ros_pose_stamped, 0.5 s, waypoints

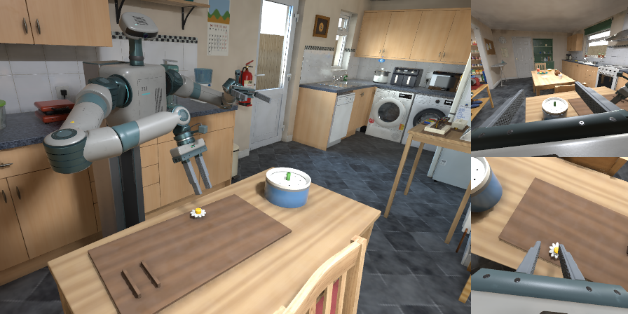R 554 -311 107, 44 -9 -90, -20 -98 0, 45. L 586 173 349, 78 -63 -7, -61 -78 13, 128. Base. Camera 941 -1083 583, -31 87 -38, 93 36 6
right_pose: {position: {x: 0.5542, y: -0.3112, z: 0.1072}, orientation: {x: 0.969, y: -0.099, z: 0.227, w: 0.021}}
right_gripper: {position: 0.0450}
left_pose: {position: {x: 0.5858, y: 0.1726, z: 0.3493}, orientation: {x: 0.705, y: -0.198, z: 0.627, w: 0.268}}
left_gripper: {position: 0.1280}
base: {forward: 0.0000, left: 0.0000, turn_left: 0.000}

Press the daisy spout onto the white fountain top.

right_pose: {position: {x: 0.5222, y: -0.3341, z: 0.1032}, orientation: {x: 0.966, y: -0.101, z: 0.237, w: 0.023}}
left_pose: {position: {x: 0.5864, y: 0.1733, z: 0.3490}, orientation: {x: 0.705, y: -0.197, z: 0.627, w: 0.268}}
base: {forward: -0.0003, left: -0.0002, turn_left: 0.000}
